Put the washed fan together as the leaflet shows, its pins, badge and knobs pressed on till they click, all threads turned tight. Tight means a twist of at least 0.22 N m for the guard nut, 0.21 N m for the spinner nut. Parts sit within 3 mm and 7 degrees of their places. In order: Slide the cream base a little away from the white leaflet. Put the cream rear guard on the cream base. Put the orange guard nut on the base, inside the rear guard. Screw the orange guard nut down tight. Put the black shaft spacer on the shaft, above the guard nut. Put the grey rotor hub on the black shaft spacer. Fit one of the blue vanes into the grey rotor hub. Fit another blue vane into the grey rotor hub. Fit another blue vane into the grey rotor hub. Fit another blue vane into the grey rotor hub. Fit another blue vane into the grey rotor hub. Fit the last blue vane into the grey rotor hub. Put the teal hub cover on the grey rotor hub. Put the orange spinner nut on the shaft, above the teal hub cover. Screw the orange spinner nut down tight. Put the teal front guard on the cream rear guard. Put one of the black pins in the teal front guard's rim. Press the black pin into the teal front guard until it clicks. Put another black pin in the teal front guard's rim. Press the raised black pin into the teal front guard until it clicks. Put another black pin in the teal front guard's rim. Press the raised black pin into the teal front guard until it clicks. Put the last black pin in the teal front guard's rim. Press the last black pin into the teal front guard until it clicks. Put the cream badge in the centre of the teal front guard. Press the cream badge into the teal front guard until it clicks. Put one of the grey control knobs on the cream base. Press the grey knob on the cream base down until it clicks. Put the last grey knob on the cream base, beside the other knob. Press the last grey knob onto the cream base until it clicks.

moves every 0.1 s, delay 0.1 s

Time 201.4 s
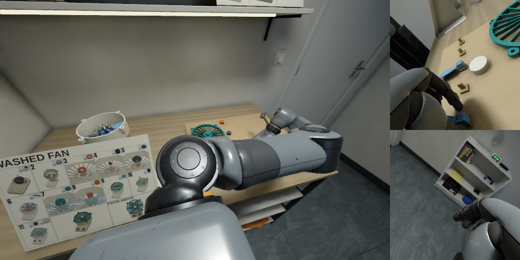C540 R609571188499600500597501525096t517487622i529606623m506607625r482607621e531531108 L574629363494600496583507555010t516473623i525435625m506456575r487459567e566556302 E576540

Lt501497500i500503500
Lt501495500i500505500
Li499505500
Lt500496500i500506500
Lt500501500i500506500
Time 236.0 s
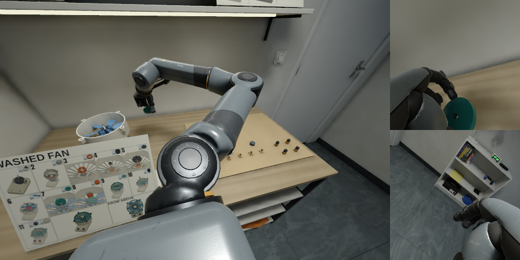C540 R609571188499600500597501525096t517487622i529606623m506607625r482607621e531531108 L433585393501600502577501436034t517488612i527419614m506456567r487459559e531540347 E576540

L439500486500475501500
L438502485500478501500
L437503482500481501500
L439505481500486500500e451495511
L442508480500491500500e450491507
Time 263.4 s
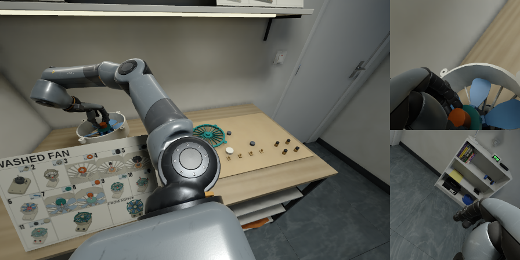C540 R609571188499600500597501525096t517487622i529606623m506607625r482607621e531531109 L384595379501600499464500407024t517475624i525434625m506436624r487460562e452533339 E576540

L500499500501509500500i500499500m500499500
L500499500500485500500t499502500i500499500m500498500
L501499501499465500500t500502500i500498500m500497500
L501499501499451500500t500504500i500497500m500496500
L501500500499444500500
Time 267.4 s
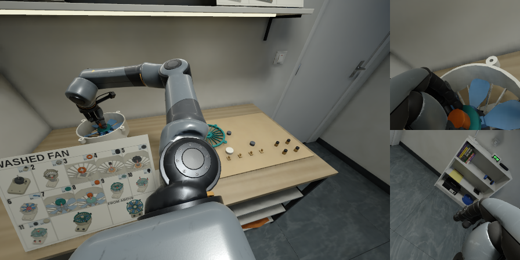C540 R609571188499600500597501525096t517487622i529606623m506607625r482607621e531531108 L384595378500600500561500421024t517476624i525435624m506434625r487460566e478532352 E576540

L499499500501558500500t500484496i499507498m500507497r500500497
L499499500501558500500r500500497
L499499500501556499500t500487497i500505499m500505498r500500498
L498498500501545499500t500495499i500502500m500502500r500500501
L498499500501531500500t500501500i500499500m500499500r500500502
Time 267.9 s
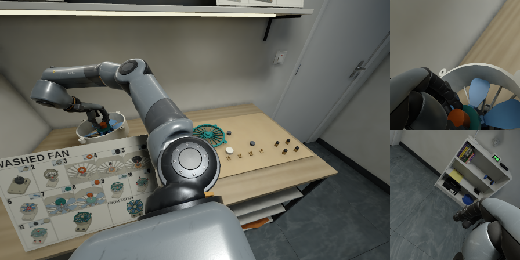C540 R609571188499600500597501525096t517487622i529606623m506607625r482607621e531531109 L384595378500600499464499407023t518475624i525435624m506435624r487460562e452533339 E576540

L499499500501509500500m500499500
L499499501500486500500t499502500i500499500m500498500
L500499501500465500500t499502500i500498500m500497500
L501499501500450500500t499503500i500497500m500497500
L501500500499443500500t500503500
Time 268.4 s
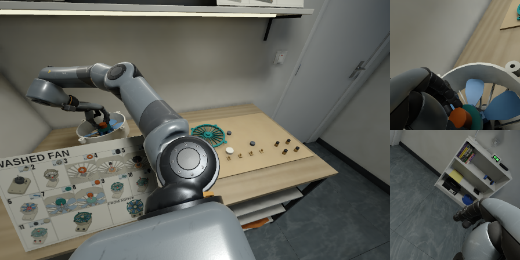C540 R609571188499600500597500525096t517487622i529606623m506607625r482607621e531531108 L384595379501600500481500402030t518478624i525432625m506432625r487460564e461531345 E576540

L500500500499443500500t500502500
L500500500499443500500t500499500i500499500m500498500r500500501
L500500500499445500500t499495500i500503500m500502500r500500503e547507514
L500501500499455500500t499493500i499506500m500505500
L500500500499469501500t499494500
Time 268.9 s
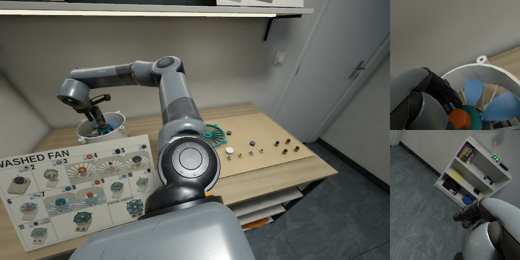C540 R609571188499600500597501525096t517487622i529606623m506607625r482607621e531531108 L384594378501600501575500434030t517478624i525431625m506431625r487460565e486533354 E576540

L500500501499492501500t500499500i499506500m500505500
L499500501499515500500t501496499i500503499m500501499
L500501501500536499500t502490498i500505499m500503499r500500499
L500501500501550500500t502484496i500506498m500505498r500500497
L500499500501557500500t501483496i499508498m500506498
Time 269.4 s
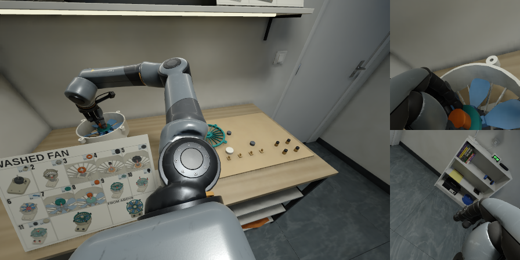C540 R609571188499600500597501525096t517487622i529606623m506607625r482607621e531531109 L384594378501600500562499421025t517476624i525435625m506435625r487460566e478531352 E576540

L500499501501558500500t501483496m500507498r500500497
L500499501501559500500i499509498r500500497
L499499500501557499500t500487497i499507498m500504498
L499499499501546499500t500495499i500502499m500501499r500500501
L499499499501531500500t499500500i500499500m500499500
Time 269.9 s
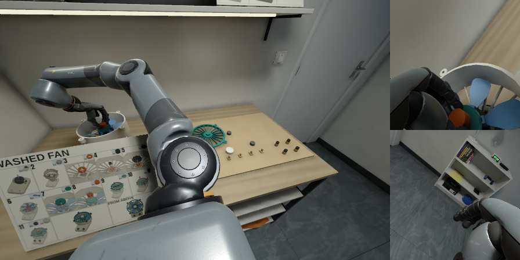C540 R609571188499600500597501525096t517487622i529606623m506607625r482607621e531531109 L384595379501600499464500407023t517475624i525435625m506436624r487460561e452534339 E576540

L500499500500508500500t500501500i500499500m500499500
L500499500500486500500t500502500i500499500m500498500
L501499501500465500500t500502500i500498500m500497500
L501500501499451500500t500504500i501495500m500494500r500500501
L501500500499445500500r500500502
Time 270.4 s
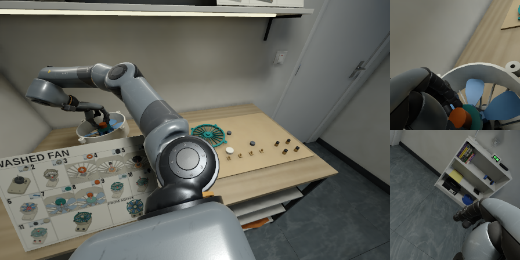C540 R609570188499600500597501525096t517487622i529606623m506607625r482607621e531531109 L384594379501600500481500402030t517479624i525432625m506432625r487460563e461531345 E576540

L500500500499443500500t500501500r500500502
L500500500499442500500t500498500r500500502e553504520
L500501500499444500500t500495500i500505500m500503500r500500502
L500501500499455501500t500493500i499508500m500505500
L500500501499467501500t500493500m500505500
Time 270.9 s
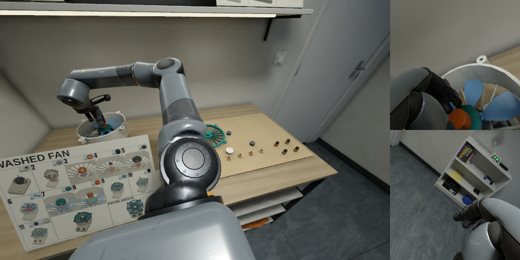C540 R609571188499600500597501525096t517487622i529606623m506607625r482607621e531531108 L384595378501600501575500433031t517478624i526430625m506430625r487460566e486534354 E576540

L499500501499482501500t500499499i499508499m500505500
L499500501t500500499i500503499m500505500
Lm500505500
Lt501494499i500504499m500501499
Lt501488498i499507498m500502498r500500498
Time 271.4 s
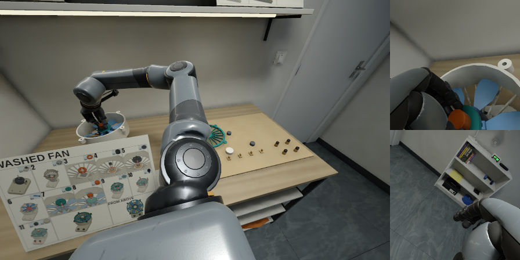C540 R609571188499600500597501525096t517487622i529606623m506607625r482607621e531531108 L384595379500600501588500452026t516478624i525435625m506436625r487460567e489535354 E576540

Lt501483497i499509498m500504498r500500497
L500499500500506500500t502483496i499510497m500506497
L500499500500516500500m500506498r500500497
L500499500500530499500r500500497
L500499500501545499500m500505498r500500497
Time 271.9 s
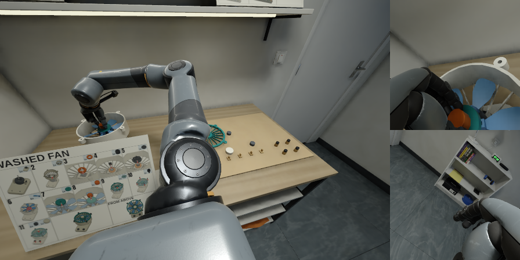C540 R609571188499600500597501525096t517487622i529606623m506607625r482607621e531531108 L384595379500600500578500438023t516476624i525436625m506436624r487459563e484533353 E576540

L500499500501554500500
L500499500501558500500r500500497
L500499500501558499500
L500499499501558499500
L499498499501551499500t500492498i500505499m500502499
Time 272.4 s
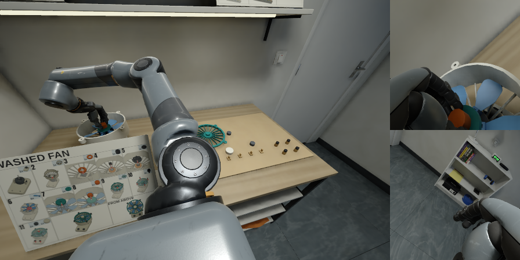C540 R609571188499600500597501525096t517487622i529606623m506607625r482607621e531531109 L384595379500600499490499401023t517476624i525436625m506437624r487459559e458532343 E576540

L499498499501538500500t499500500i500501500m500499500r500500501
Lt499501500i500499500
L499499499500494500500t499502500i500499500m500498500
L500499500499472499500t500502500i500499500m500498500r500500501
L501499501499455500500t500503500i500498500m500497500
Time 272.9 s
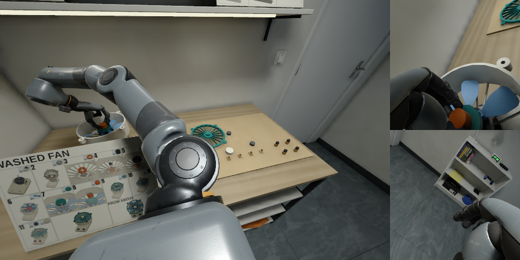C540 R609571188499600500597501525096t517487622i529606623m506607625r482607621e531531108 L384595378501600500458500409028t517478624i525433625m506434624r487459560e453533340 E576540

L501500501499446500500i500496499m500497500
L500500500499443500500t500501500i500495499m500496500r500500501
L500500500499443500500t500499500m500497500r500500503
L500500499499443500500t500498500r500500505e552507517
L500500500499449501500t500493500i500505500m500504500r500500505
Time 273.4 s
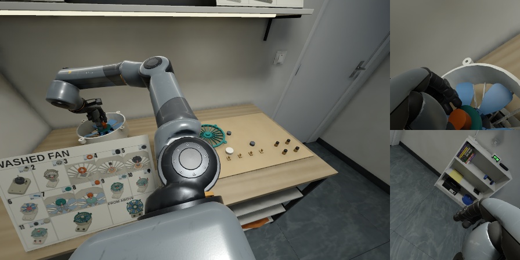C540 R609571188499600500597501525096t517487622i529606623m506607625r482607621e531531108 L384595379502600501554500416035t517480624i526428625m506429624r487460562e480532352 E576540

L500501501499462501500i500504500
Lt500494500i500505500m500504500r500500502
L500500501499506501500t500500499i500505500m500504500
L499500501499528500500m500499500
L500501501500545499500t501495499i500501500m500501500
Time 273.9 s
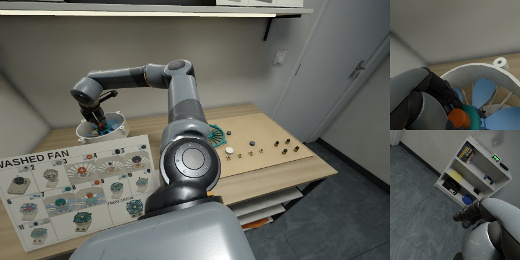C540 R609571188499600500597501525096t517487622i529606623m506607625r482607621e531531108 L384595378500600500579500438027t516477624i525434625m506434625r487460567e484533353 E576540

L500500500501555500500t501488498i500501499m500503499r500500498
L499499499502558500500t501484497i500504498m500506498r500500497
L498499500502559499500t500483496i500505498
L498499500501558499500m500506498r500500497
L498499500501551500500t500492498i500502499m500503499r500500499
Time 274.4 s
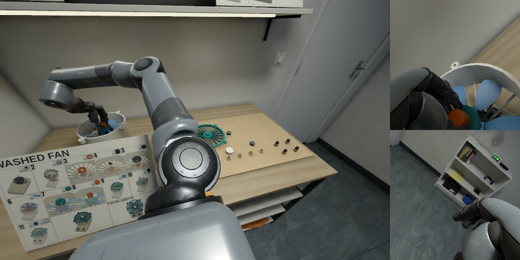C540 R609571188499600500597501525096t517487622i529606623m506607625r482607621e531531109 L384595379501600499490499401024t518475624i525435624m506435624r487460564e458532343 E576540

L498499501501538500500t499500500i500500501m500499500r500500501
L499499501t499502500i500499500m500499500r500500502
L499499501500495500500t498502500i500499500m500498500
L500500501500473500500t500502500i500499499m500498500
L501500501500455500500t500503500i500498500m500497500
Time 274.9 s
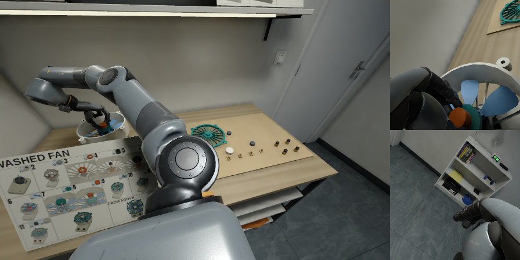C540 R609571188499600500597501525096t517487622i529606623m506607625r482607621e531531108 L384595379500600499458500409028t518477624i525432624m506433624r487460565e454533340 E576540

L501500500499446500500
L501500500499443500500i500499500
L500500500499443500500t499499500i500499500m500498500r500500501
L500500500499442500500i500498500m500498500e551507517
L500500500499450500500t499494500i500504500m500505500r500500502
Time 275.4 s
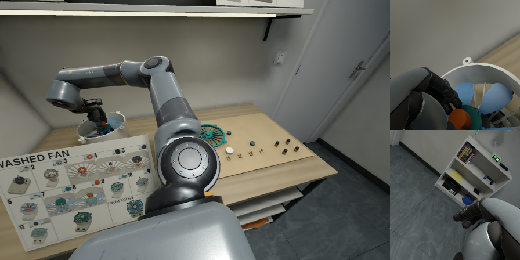C540 R609571188499600500597501525096t517487622i529606623m506607625r482607621e531531109 L384595378501600500554500416033t518479624i526430624m506430625r487460565e480532352 E576540

L500500500499462501500i500504500m500505500
Lt500494500m500505500
L500501502500506501500t501500500i500499500m500505500
L500501501500528500500t501496499i500501500m500502499
L500500501500546499500t501490497i500503499m500503498r500500498
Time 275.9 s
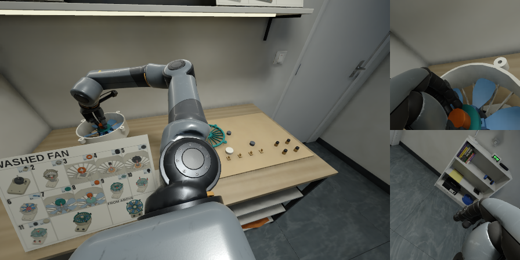C540 R609571188499600500597501525096t517487622i529606623m506607625r482607621e531531108 L384595378500600501579501438027t517477624i525432624m506435625r487460567e484533353 E576540

L500500501500555500500t500485497i500506499m500504498r500500497
L500500501501557500500t500484496i500506499m500506498
L500499501501557499500r500500497
L500499501501558499500m500505498r500500497
L499499500501551499500t500492498i500502499m500502499r500500499
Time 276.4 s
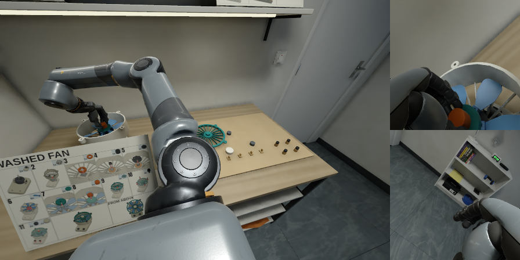C540 R609571188499600500597501525096t517487622i529606623m506607625r482607621e531531109 L384595379500600499490499401024t517475624i525434624m506436624r487460563e458532343 E576540

L499499500501538500500t500500501i500499500m500499500r500500502
Lt500501500m500499500
L500499500500494500500t500502500i500499500m500498500
L501499500500472499500t500502499i500498500m500498500
L501499501499455500500t500503500i500497500m500497500
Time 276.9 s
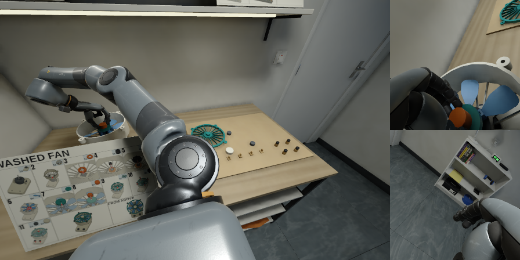C540 R609571188499600500597501525096t517487622i529606623m506607625r482607621e531531108 L384595379500600500458500409028t517477624i525432625m506434624r487460564e454533340 E576540

L501500501499446500500
L501500500499443500500m500498500
L500500500499443500500
L500500500499443500500t500499500m500498500r500500501e551507517
L500500500499449500500t500493500i500505500m500504500r500500502
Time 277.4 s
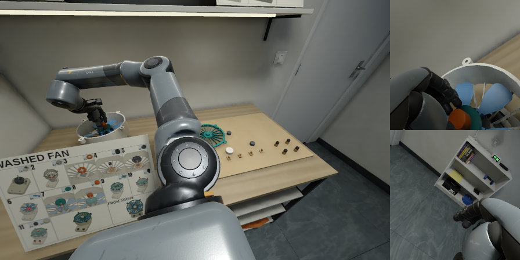C540 R609571188499600500597501525096t517487622i529606623m506607625r482607621e531531108 L384595379501600501554500416034t517480624i526429625m506431624r487459564e480532352 E576540

L499501500499462501500
L500501501499477501500t500493500i500505500
L499500501499490501500t500499499i500505500m500499500
Lt500495499i500502500m500502500
Lt501488497i500503499m500504499r500500498
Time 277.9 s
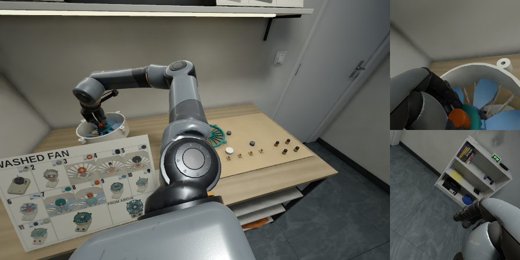C540 R609571188499600500597501525096t517487622i529606623m506607625r482607621e531531108 L384595378500600501588500452027t516477624i525434625m506433624r487459566e489534354 E576540

Lt502486497i500503498m500505498r500500497
L500500500500506500500t502490498i500502499m500502499
L500499500500516500500t502490498i500503499m500503499r500500497
L500499500500530499500t501488497i500504499r500500497
L500499501500545499500i500505499m500504498
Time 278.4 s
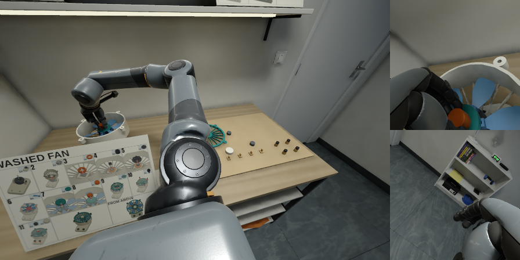C540 R609571188499600500597501525096t517487622i529606623m506607625r482607621e531531108 L384595378500600500578500438025t517475624i525434624m506434624r487459562e484533353 E576540

L499499501501554500500t500487497m500505498r500500497
L499499501501558500500t501485497i500506499m500506498
L499499500501559499500t501484496r500499497
L499499500501558499500
L499499500501551499500t500492498i500503499m500502499r500500499
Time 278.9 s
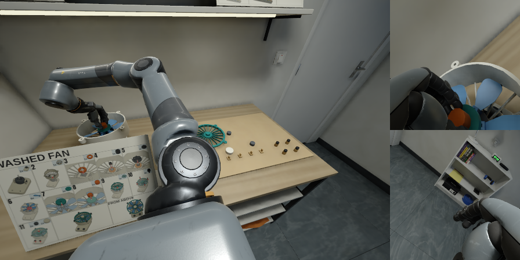C540 R609571188499600500597501525096t517487622i529606623m506607625r482607621e531531109 L384595379500600499489499401024t518475624i525435624m506435624r487459558e458532343 E576540

L499498500501538499500t499500500i500501500m500500499r500501501
L500499500501517500500t499501500i500499500m500499500r500501502
L500499500500494500500t499502500i500499500m500498500
L501499500500473500500t500502499i500498499m500498500
L501499501499455500500t500503500i500498500m500497500
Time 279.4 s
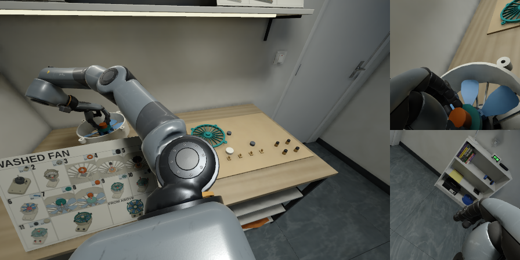C540 R609571188499600500597501525096t517487622i529606623m506607625r482607621e531531108 L384595379501600500458500409028t518477624i525432625m506433624r487460559e454533340 E576540

L501500501499446500500t500503500i500498500m500497500
L500500500499443500500
L500501500499442500500i500499500
L500500499499443500500t500499500i500499500m500499500r500500503e551507517
L500500500499450500500t499493500i500505500m500504501r500500507
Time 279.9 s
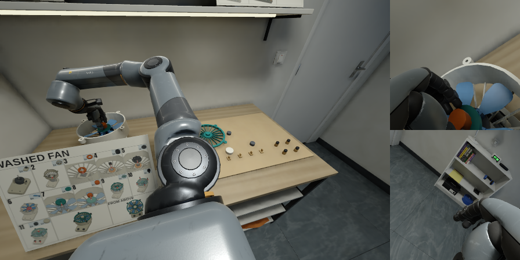C540 R609571188499600500597501525096t517487622i529606623m506607625r482607621e531531108 L384595379501600501555500416034t518481624i526430625m506430624r487460560e481532353 E576540

L500500500499463501500m500504501
Lm500504500
L500500501499506501500t500500499i500501500m500505500
L499500501499528500500t501496499i500502499m500502499
L500500501500545499500t501490498i500505499m500504499r500500498
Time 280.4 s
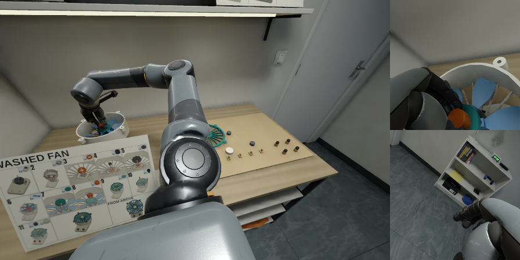C540 R609571188499600500597501525096t517487622i529606623m506607625r482607621e531531108 L384595378500600500579500438026t517477624i525434625m506434625r487460566e484533353 E576540

L500500500501555500500t501484496i499507498m500505497r500500497
L499500500502558500500t500484496
L499499500502558499500t500484496m500506497r500500497
L499499500501559499500m500505498r500500497
L498499500501551500500t500492498i500503499m500503499r500500499
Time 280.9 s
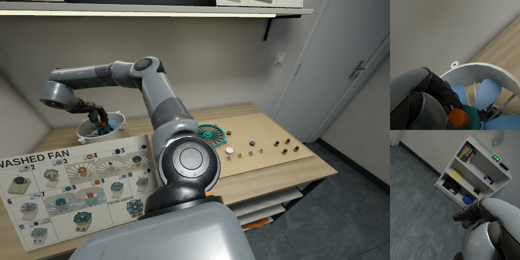C540 R609571188499600500597501525096t517487622i529606623m506607625r482607621e531531109 L384595378501600499490499401023t517475623i525435624m506435624r487459563e458532343 E576540

L498499500501538500500t500501500i500501500m500500501r500500502
L499499501501518500500i500499500m500499500
L499499501501495500500t499502500i500499500m500498500
L500499501500473500500t499502500i500499500
L501500501499455500500t499502500i500498500m500497500
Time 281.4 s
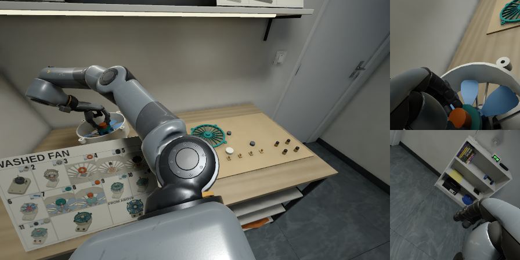C540 R609571188499600500597501525096t517487622i529606623m506607625r482607621e531531108 L384595379500600500458500409028t518478624i525432625m506433624r487459564e454533340 E576540

L501500500499446500500t500502500
L500500500500443500500
L500500500499443500500t500499500i500498500m500498500r500500501
L500500500499443500500i500498500m500498500r500500502e551507517
L500500500499450500500t499494500i500505500m500505500r500500503
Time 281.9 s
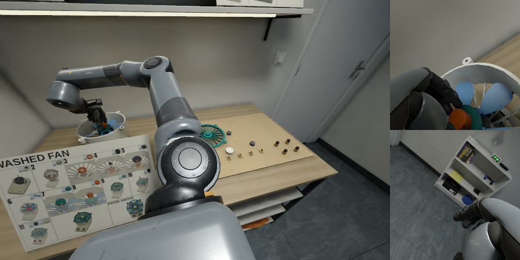C540 R609571188499600500597501525096t517487622i529606623m506607625r482607621e531531109 L384595379501600500554500416032t517479624i526430625m506430624r487460564e481532353 E576540

L500501500499462501500i500505500m500505500
Lt500498500i499505500m500505500
L500500502499506500500t501501500i500501500m500505500
L500500501499528500500t501495499i500502499m500501499
L500500501500545500500t501489498i500504499m500503499r500500498
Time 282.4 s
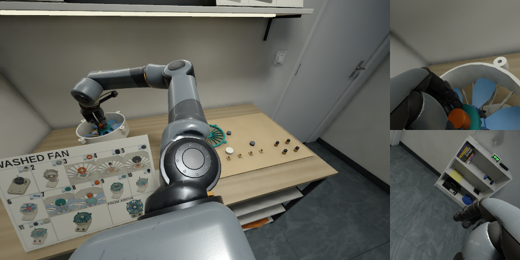C540 R609571188499600500597501525096t517487622i529606623m506607625r482607621e531531108 L384595378500600500579500438026t517478624i525434625m506435625r487459567e484533353 E576540

L500500500501555500500t501484496i499507498m500504497r500500497
L500499500502558499500t501484496m500505498
L500499500501559499500t500484496i499508498m500506498r500500497
L500499501501558500500r500500497
L499498500501552500500t500492498i500504499m500503499r500500499
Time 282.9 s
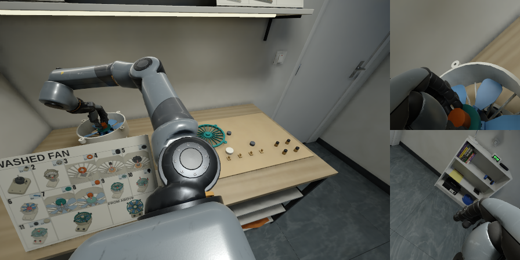C540 R609571188499600500597501525096t517487622i529606623m506607625r482607621e531531109 L384596378500600499491499400023t517475623i525435625m506436624r487459563e458532343 E576540

L499498500501539499500t500499500i500499500m500499500r500500502
L499499500t500501500i500499500m500498500
L500499500500495500500t500502500i500499500m500498500
L501499500500473500500i500498500m500498500
L501499501500455500500t500503500i500498500m500497500
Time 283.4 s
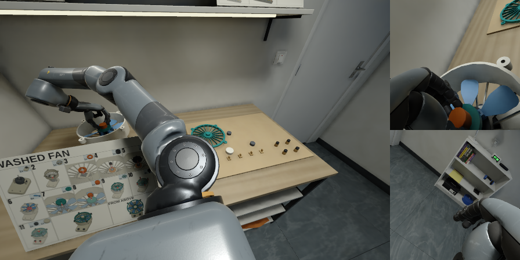C540 R609571188499600500597501525096t517487622i529606623m506607625r482607621e531531109 L384595379501600500458500409028t518478624i525432625m506434624r487459564e454533340 E576540

L501500501499446500500i500498500
L500500500499443500500
L500500500499443500500i500498500m500498500
L500500500499443500500t499499500m500497500r500500501e551505516
L500500500499449500500t499494500i499506500m500505500r500500502
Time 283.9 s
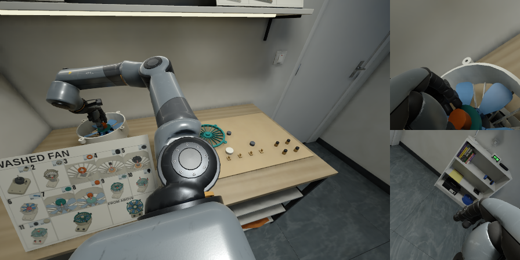C540 R609571188499600500597501525096t517487622i529606623m506607625r482607621e531531108 L384595378501600501555500416033t517480624i526429625m506430624r487459565e480532352 E576540

L500500500499462501500i499506500m500505500
L500500501499478501500t500494500i499506500
L500500501499490501500t501498500i500502500m500500499
L499500501t501493499i500504499m500502499r500500499
Lt502487497i499506498m500505498r500500497
